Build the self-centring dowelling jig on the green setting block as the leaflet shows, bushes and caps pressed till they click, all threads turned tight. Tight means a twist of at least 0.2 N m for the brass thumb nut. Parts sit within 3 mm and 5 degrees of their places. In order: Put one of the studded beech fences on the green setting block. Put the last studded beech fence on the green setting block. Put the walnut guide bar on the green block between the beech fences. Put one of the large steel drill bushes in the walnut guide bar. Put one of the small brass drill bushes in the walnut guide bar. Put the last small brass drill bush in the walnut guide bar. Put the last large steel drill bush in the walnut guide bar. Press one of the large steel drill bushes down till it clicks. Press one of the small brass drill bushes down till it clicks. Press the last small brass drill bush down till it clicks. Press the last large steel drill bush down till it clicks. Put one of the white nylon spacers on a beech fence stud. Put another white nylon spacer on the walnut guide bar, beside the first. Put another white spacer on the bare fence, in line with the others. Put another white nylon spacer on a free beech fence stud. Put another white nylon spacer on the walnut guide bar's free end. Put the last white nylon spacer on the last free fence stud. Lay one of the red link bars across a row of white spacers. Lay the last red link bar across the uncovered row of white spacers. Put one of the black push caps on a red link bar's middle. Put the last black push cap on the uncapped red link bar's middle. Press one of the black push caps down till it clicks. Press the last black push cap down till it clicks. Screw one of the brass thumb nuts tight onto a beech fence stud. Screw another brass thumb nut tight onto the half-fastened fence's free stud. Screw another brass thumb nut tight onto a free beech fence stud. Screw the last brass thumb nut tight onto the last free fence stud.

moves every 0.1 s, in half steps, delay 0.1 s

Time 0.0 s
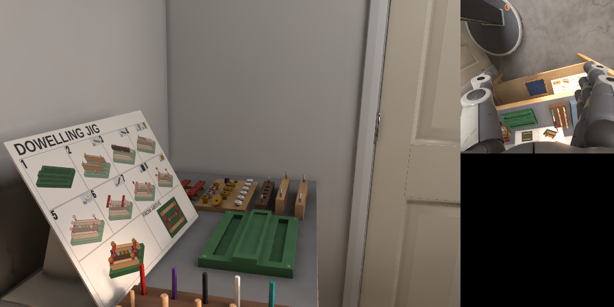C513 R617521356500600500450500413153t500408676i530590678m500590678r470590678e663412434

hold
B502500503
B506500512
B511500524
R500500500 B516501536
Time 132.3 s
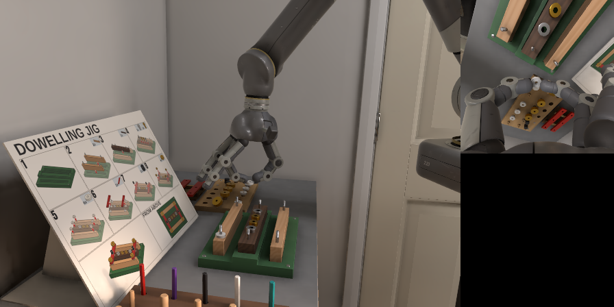C513 R510573478494600498405493469011t500481658i530613666m500515660r470614666e579435452

R494500396
R494500396
R494500396
R494500396
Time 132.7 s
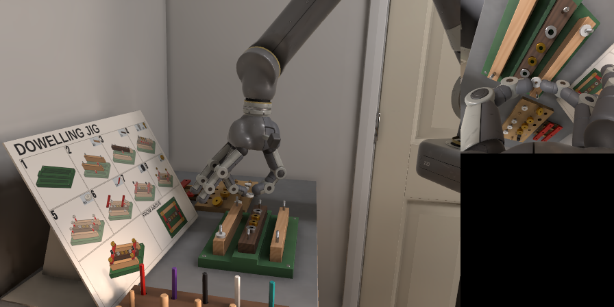C513 R508573455493600497405493469011t500481658i530613666m500515660r470614666e582434443

R494498402
R495498413499500502500
R497500437
R499500461
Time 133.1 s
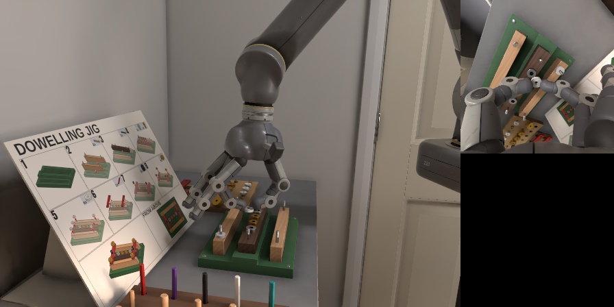C513 R507573433493600498405492469011t500481658i530613666m500515660r470614666e583435435

R499500485
R499500496
hold
hold
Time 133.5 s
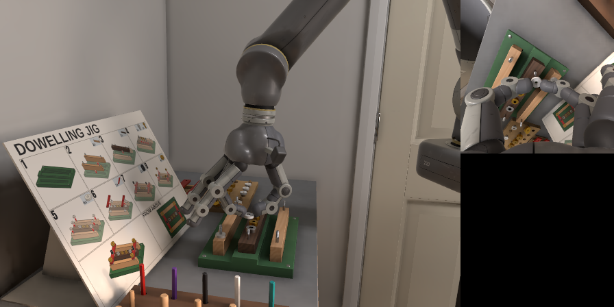C513 R507573428492600497405492469011t500481658i530613666m500515660r470614666e583435432

R499508502
R500516500
R501522498
R501526498
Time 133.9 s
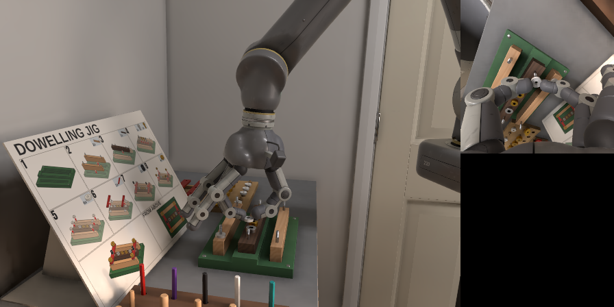C513 R507575428492600497405492469011t500481658i530613666m500515660r470614666e582436432

R500526500
R500522500
R500520500
R500520500
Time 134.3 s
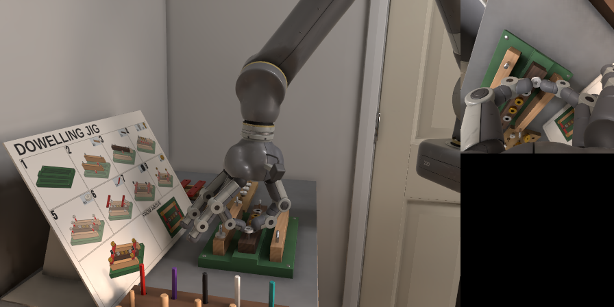C513 R507581428492600497405492469011t500481658i530613666m500515660r470614666e579438432

R500518500
R500516500e493508489
R500508500e497506490
Re499502497
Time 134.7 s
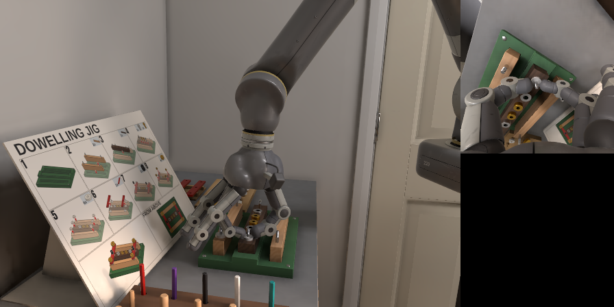C513 R507584428492600497405492469011t500481658i530613666m500515660r470614666e577440430

hold
hold
Rt500502499m500498499r500499500
Rt500501500m500499500r500499500
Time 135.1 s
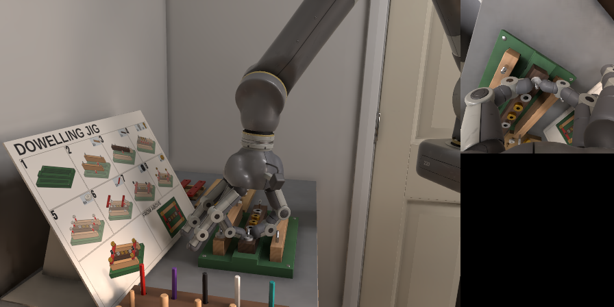C513 R507584428492600497405492469011t500481658i530613666m500515660r470613666e577440430

Rt500499500m500501500r500501500
Rt500497500m500502500r500501500
Rt500496500m500504500
Ri500505497m500505500r500503497
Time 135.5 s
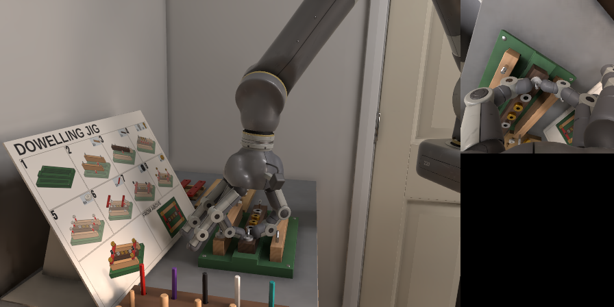C513 R507584428492600497405492469014t500479658i530613666m500516661r470614665e577440430

Ri500508494r500507494
Ri500508494r500509493
Ri500506495r500507494
hold
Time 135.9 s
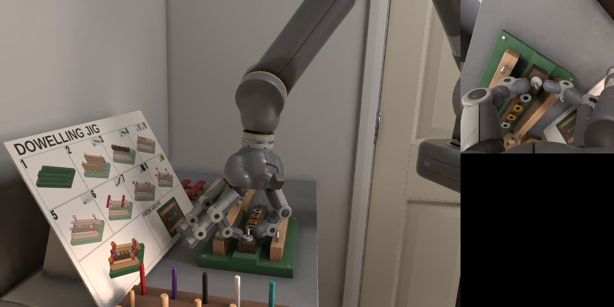C513 R507584428492600497405492469020t500477658i530621660m500520661r470622660e576440430

R500498500i500502498r500502498
R500488500
R501478503t500501500
R501468515500502500500i500501499
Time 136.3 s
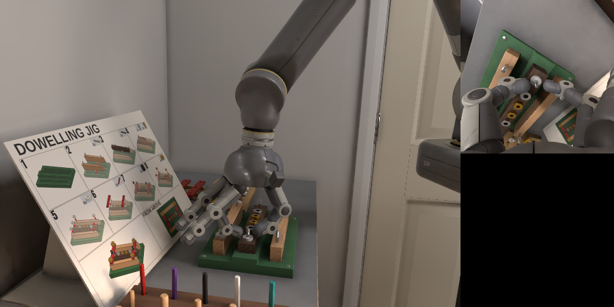C513 R507583428492600497405492469021t500477658i530624658m500520661r470624657e577440430

R501466532500506500500
R502472560501510498500
R504482584501512498500
R504490597500516500500
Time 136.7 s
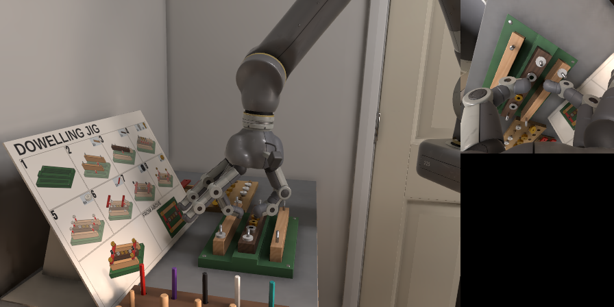C513 R508576440493600498403492475020t500478658i530625657m500520661r470624657e581436436

R503496601500518500500
R504500601501520498500
R504502601501522498500
R504500601501524498500
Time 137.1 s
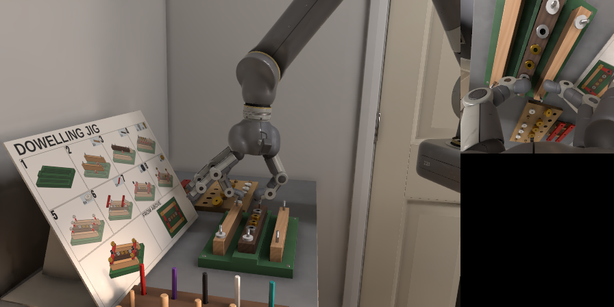C513 R508575460493600499401493488020t500478658i530625657m500520661r470624657e580435442

R504500603500524500500
R504500601500524500500
R504500601503524499500
R504500601503524499500
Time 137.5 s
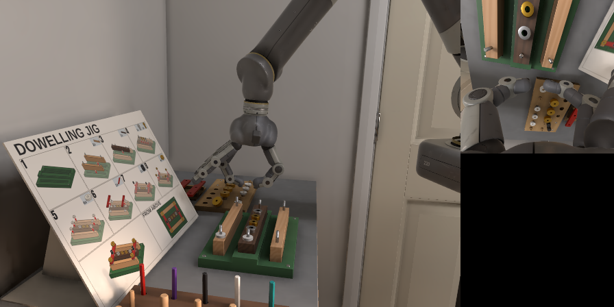C513 R509575483493600500400493507020t500478658i530625657m500520661r470624657e577437450

R503500601500524500500
R504500603500524500500
R504500603500524500500e476520532
R504500601500522500500
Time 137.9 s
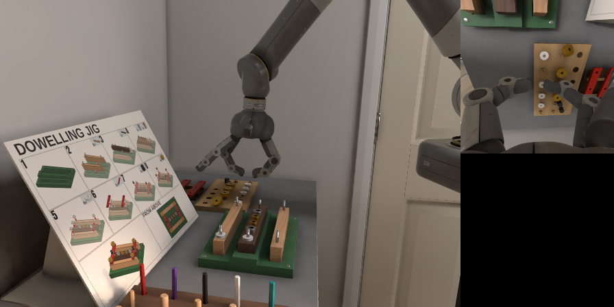C513 R510575506494600501403494525020t500478658i530625657m500520661r470624657e573440458

R503502599501520498500
R505508593501518498500
R505518582502514501500
R503530563502510501500
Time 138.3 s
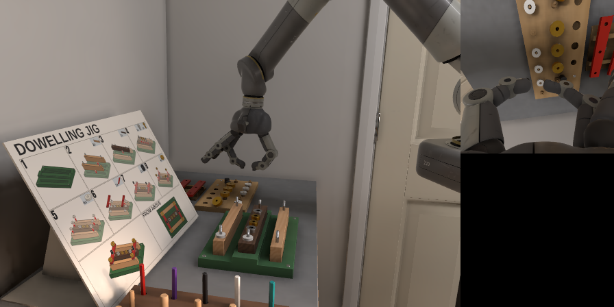C513 R511577527496600501408495539020t500478658i530625657m500520661r470624657e567446467

R501538545502508501500
R500538525502506501500
R499530508
R500516500499502502500
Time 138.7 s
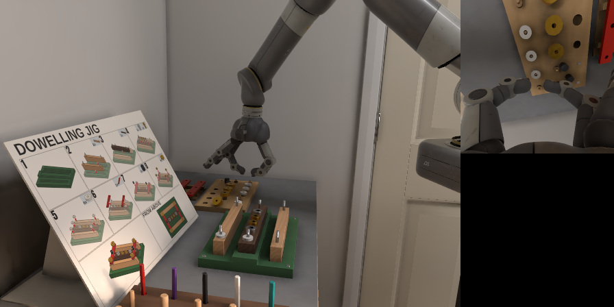C513 R511585536496600502411495544020t500478658i530625657m500520661r470624657e562452474

hold
hold
hold
R500506500
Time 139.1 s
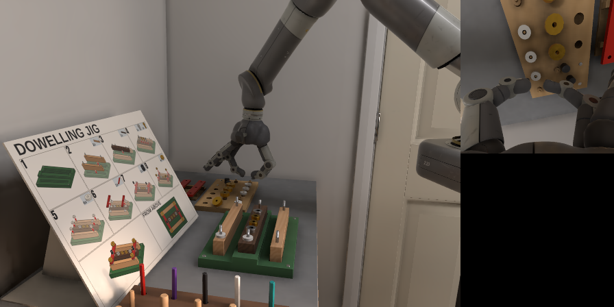C513 R511586536495600502411495545020t500478658i530625657m500520661r470624657e561453475

R500512500
R500518500
R500522500
R502520501
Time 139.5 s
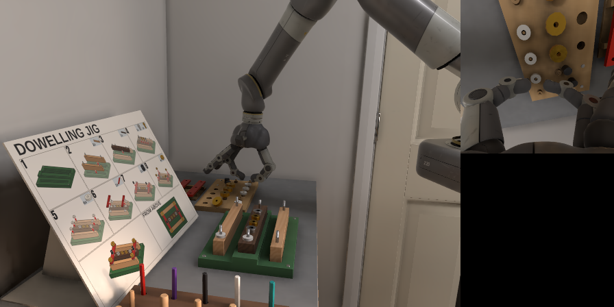C513 R511589536495600502411495545020t500478658i530625657m500520661r470624657e561455476

R502514501
R500508500
hold
R500500500
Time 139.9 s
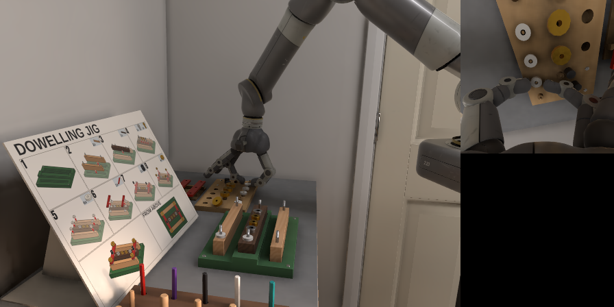C513 R511592536495600502411495545020t500478658i530625657m500520661r470624657e559456477

hold
Rt500504500m500495500
Rt500505500m500494500
hold
Rt500504500m500494500
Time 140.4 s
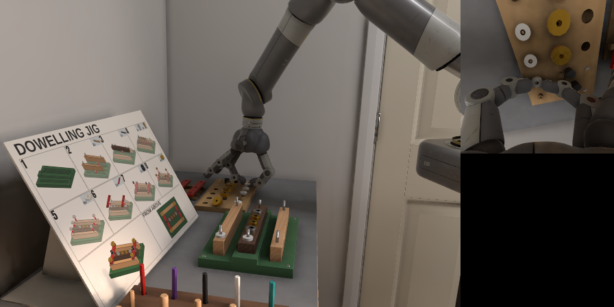C513 R511592536495600502411495545013t500481658i530625657m500516661r470624657e559456477

Rt500500499i500499501m500497498r500499501
Ri500495504r500495504
R500500500t500500498i500493506r500494505
R500494500i500492506r500494505
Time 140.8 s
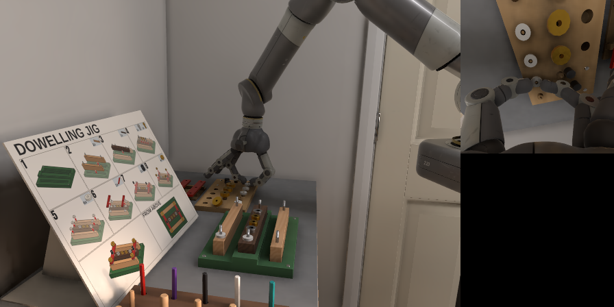C513 R511592536495600502411495545011t500480658i530622659m500515660r470622659e559456477

R501482498t500502499i500494505m500498499r500495504
R501464496i500495504r500495504
R501448492502502501500
R501440479
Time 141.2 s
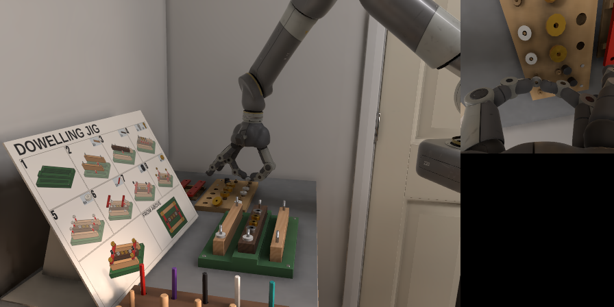C513 R511586535495600502411494545011t500480658i530615665m500515660r470616664e561454475

R503442463500502500500r500498501
R505454449501504498500
R506468434499506497500
R506482417500506500500
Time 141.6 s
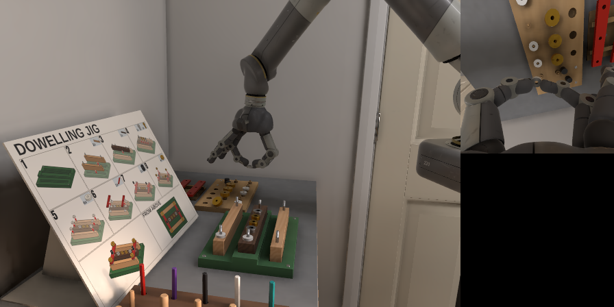C513 R512575526495600503412494548011t500480658i530614666m500515660r470613666e567446467

R508492405500506500500
R510498395500506500500e522478438
R508500393500506500500
R508502393500508500500
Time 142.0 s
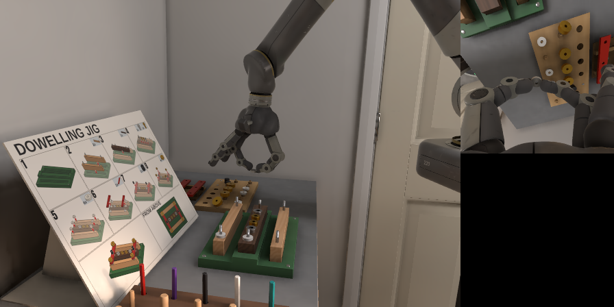C513 R514573504494600504415493552011t500480658i530614666m500515660r470613666e573439455

R510500393500508500500
R508500393498508499500
R508500393498508499500
R510500393500508500500
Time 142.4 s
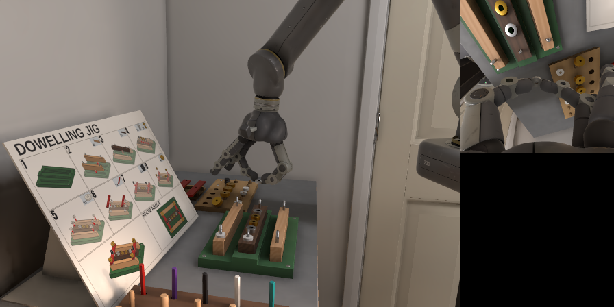C513 R516573480494600504418493557011t500480658i530614666m500515660r470613666e580435443

R508500393500508500500
R509500391500508500500
R508500393500506500500
R508500393500506500500
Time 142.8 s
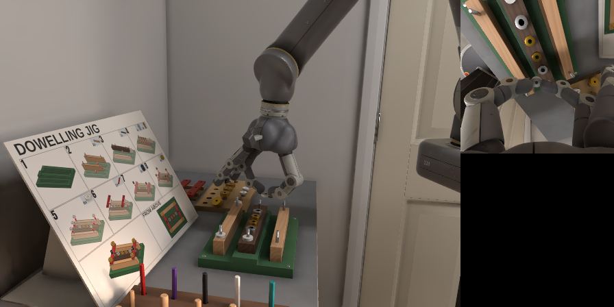C513 R518573456494600505422492562011t500480658i530614666m500515660r470613666e587433432

R510500393500506500500
R508500399500504500500
R507500409498504499500e522508457
R506500434e516508467
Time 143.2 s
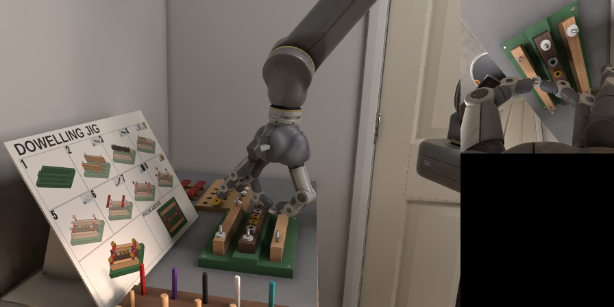C513 R520573433494600506425492565011t500480658i530614666m500515660r470613666e593434422

R504500459e508504484
R502500482e502500494
hold
hold
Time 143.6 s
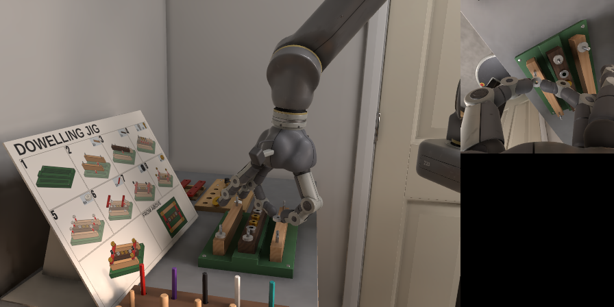C513 R521573425494600505425492566011t500480658i530613666m500515660r470613666e595435417

hold
R500506500
R500516500
R500524500
R500526500
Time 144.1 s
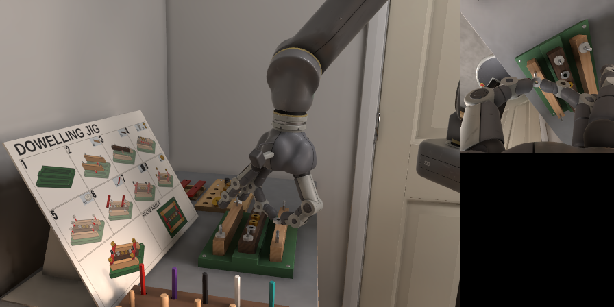C513 R521575425494600505425492566011t500480658i530613666m500515660r470613666e594435416

R500522500
R500520500
R500520500
R500520500
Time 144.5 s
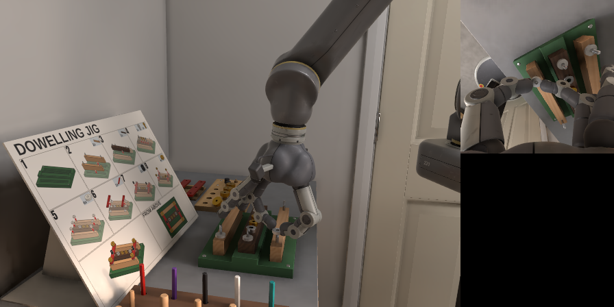C513 R521580425494600505425493566011t500480658i530613666m500515660r470613666e591438415

R500516500
R502514501
hold
R500502500
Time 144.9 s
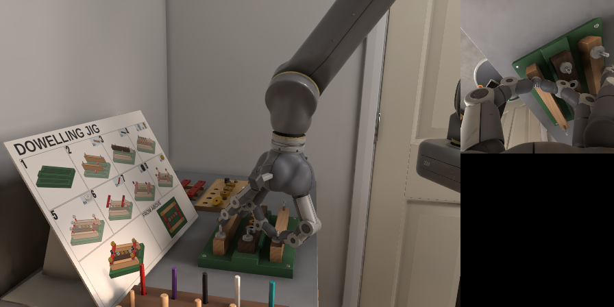C513 R521584425494600505425493566011t500480658i530613666m500515660r470613666e588439414

hold
hold
Rt500501500m500499500
Rt500499500m500499500
Rt500498500m500502500
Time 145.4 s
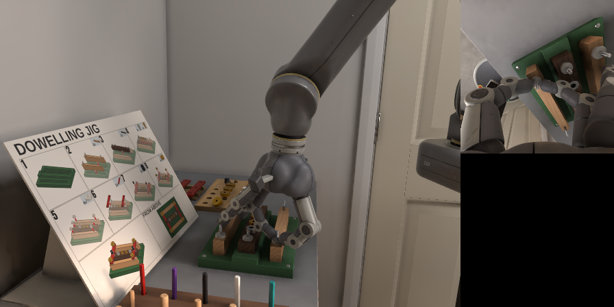C513 R521584425494600505425492566011t500481658i530613666m500515660r470613666e588440414

Rt500497500m500503500
Rt500497500i500501499m500506500r500501499
Ri500506495r500506496
Ri500508493m500503500r500508494
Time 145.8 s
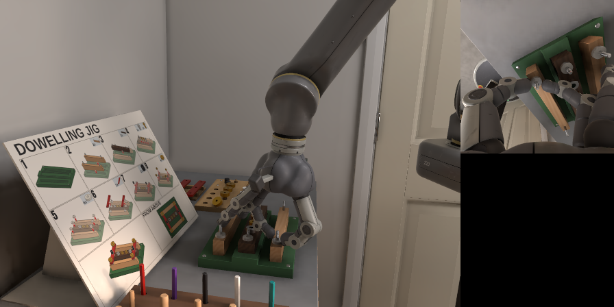C513 R521584425494600505425492566018t500478658i530614666m500519660r470613665e588440414

Ri500508493r500508494
R500494500i500506495r500506495
R500482500i500504497
R499472504r500503498
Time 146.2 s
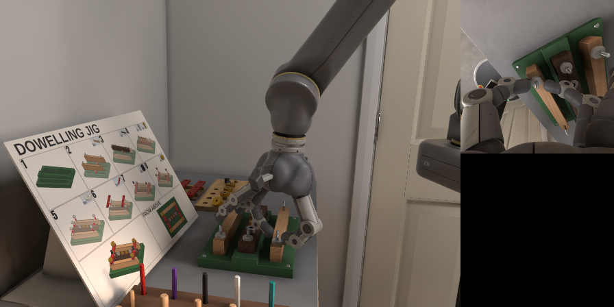C513 R521583425494600505425492566020t500477658i530623658m500521660r470622659e588439414

R499464510
R498466531500502500500
R494478564500504500500
R489490590501506498500
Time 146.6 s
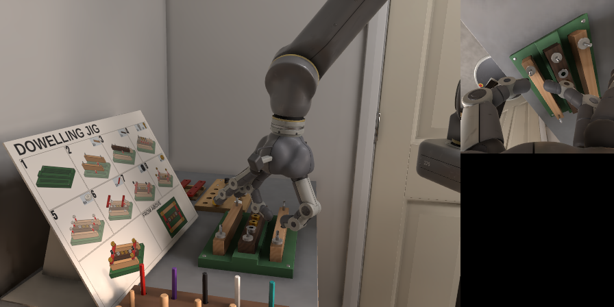C513 R521576430494600505426492567021t500477658i530624657m500521660r470625657e592436417

R487496603501506498500
R485498607500506500500
R487498608500508500500
R489500609500510500500
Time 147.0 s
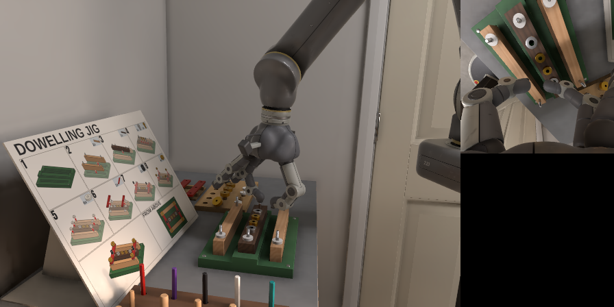C513 R518575453495600505429493570021t500477658i530624657m500521660r470625657e587435426

R489502609500510500500
R487500608500510500500
R487498608500510500500
R487500608500508500500
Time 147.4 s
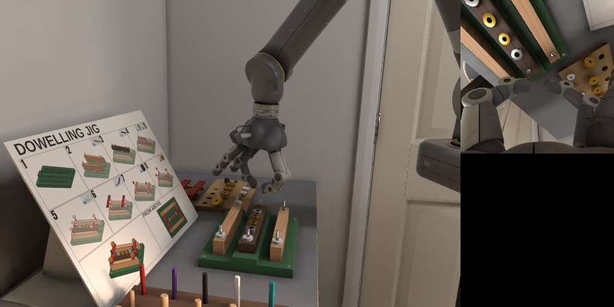C513 R515575477496600505435494576021t500477658i530624657m500521660r470625657e579437436

R487500608500508500500
R487500608500510500500
R489500609500510500500e462528542
R489504604500508500500e461530544
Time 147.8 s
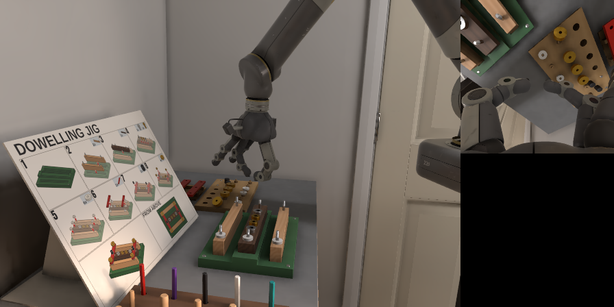C513 R512575505497600504441495580021t500477658i530624657m500521660r470625657e569443450

R488510600502506501500
R491522586502506501500
R492536565
R494540540500502500500
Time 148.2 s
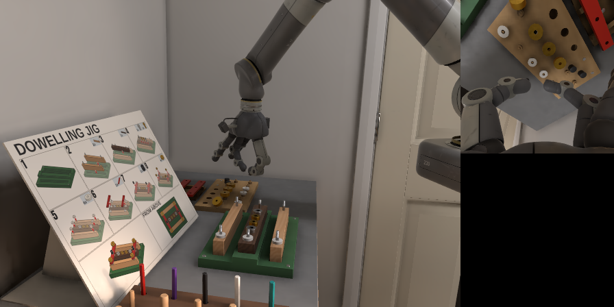C513 R510579522497600504444495583021t500477658i530624657m500521660r470625657e563448458

R498536518500502500500
R500524506
R502510501
hold
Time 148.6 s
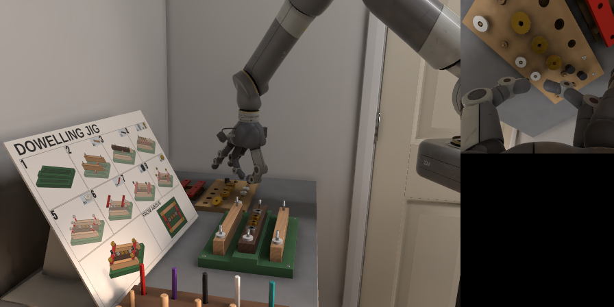C513 R509586526498600504445495583021t500477658i530624657m500521660r470625657e558454463

hold
R501506498
R501514498
R500520500
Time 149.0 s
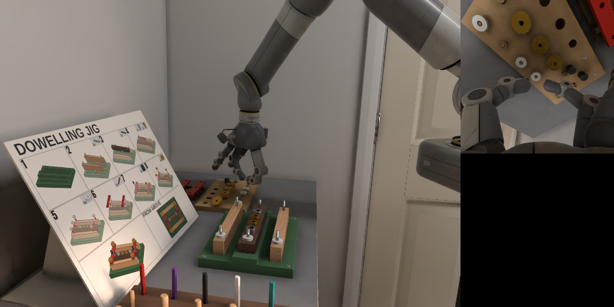C513 R510587526497600504445495583021t500477658i530624657m500521660r470625657e558454463

R499522502
R500520500
R500514500
R500506500
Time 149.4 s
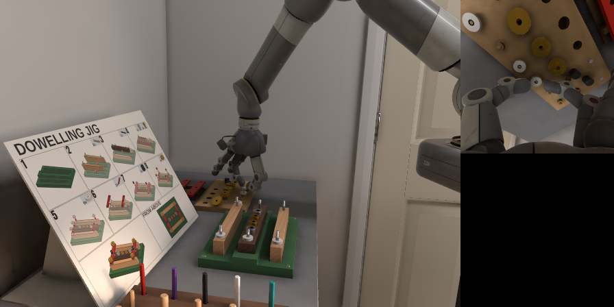C513 R510591526498600504445495583021t500477658i530624657m500521660r470625657e556457464

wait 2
Rt500505500m500495500
hold
Rt500505500m500495500
Rt500504500m500495500
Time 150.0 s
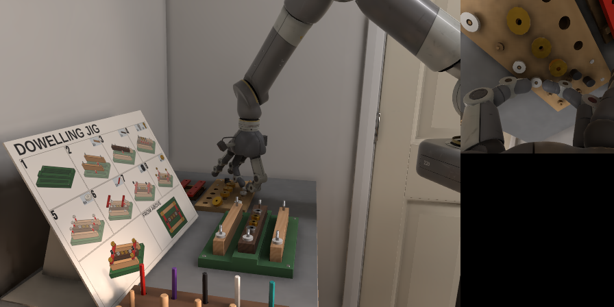C513 R509592526497600504445495583015t500480658i530624657m500517660r470625657e556457464

Rt500499499m500498499
R500502500t500500499i500496504m500497498r500497502
R500498500i500493506r500496504
R500490500t500502499i500493506m500497499r500496504
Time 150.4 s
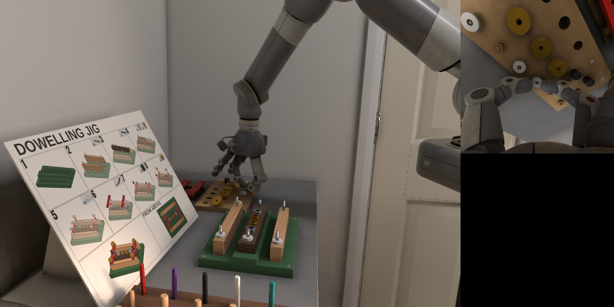C513 R509592526497600504445495583013t500480658i530623658m500516660r470623659e556457464

R501474498i500496503r500493505
R501458496i500497502r500496503
R500448489i500497502r500499501
R497444478502500501500i500496503
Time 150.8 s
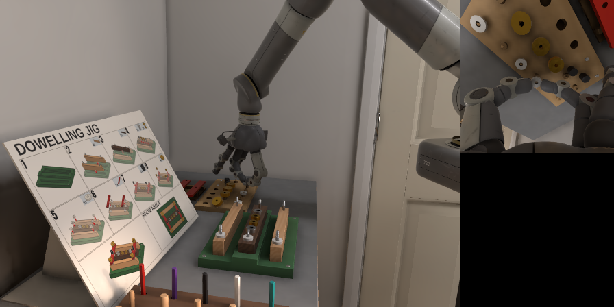C513 R510586526497600504445495583013t500480658i530617663m500516660r470614666e558454463

R496448464
R493458453
R491472442
R489484428500500500500
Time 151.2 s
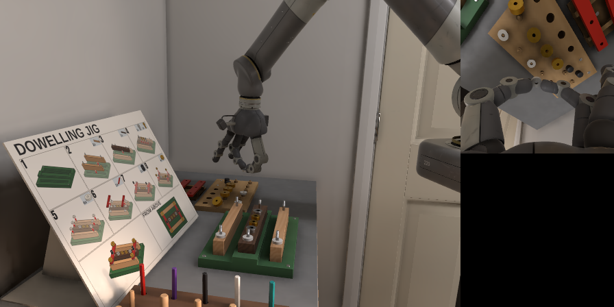C513 R509575518496600505445494583013t500480658i530613666m500516660r470618663e564447456

R490492416
R487496406
R486500402502500501500
R486500402
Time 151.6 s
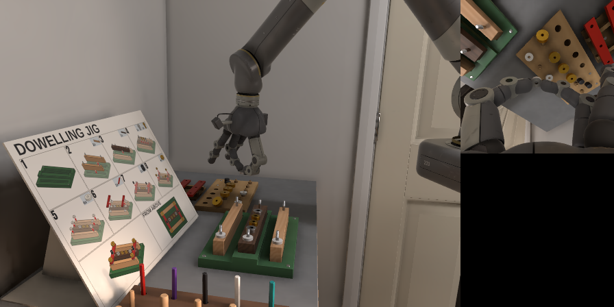C513 R506573500496600505445493583013t500480658i530613666m500516660r470618663e568443446

R489500405e515500446
R488502413
R491502431
R493500455
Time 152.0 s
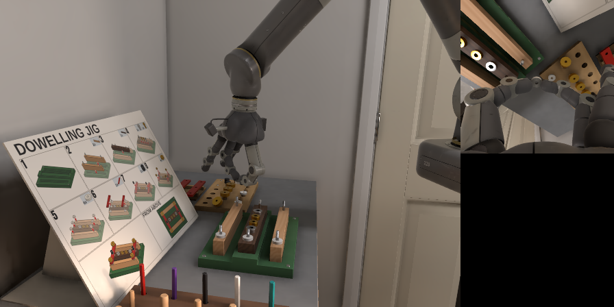C513 R503573479496600506445492583013t500480658i530613666m500516660r470618663e572443434

R498500476
R499500491
hold
hold
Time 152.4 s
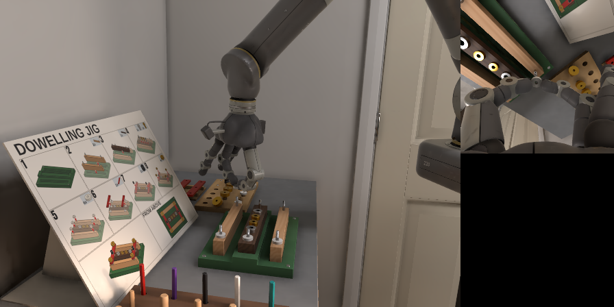C513 R502573472496600506445492583013t500480658i530613666m500516660r470618663e573443431

hold
R500508500
R500516500
R500524500
